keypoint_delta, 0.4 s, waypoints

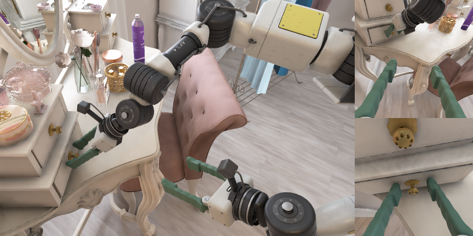R -261 572 427, -73 69 -3, -4 0 100, 54. L 40 476 306, -67 42 61, 68 1 74, 71. Camera 632, 4 69 72, 100 -6 0

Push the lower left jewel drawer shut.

R491499500502501500503502500 L500500501
